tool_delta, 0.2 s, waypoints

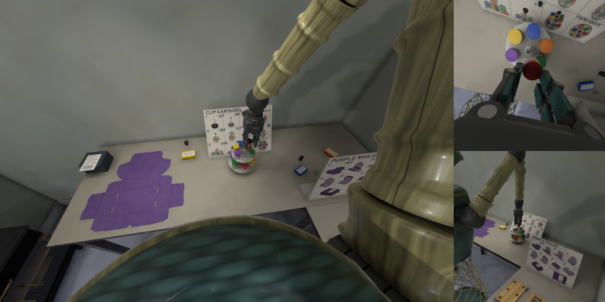R 114 537 518, 0 100 0, 99 0 13, 33. Base. Camera 781, 0 76 65, 100 0 0

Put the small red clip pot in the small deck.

R482487530500500504496 B500500500
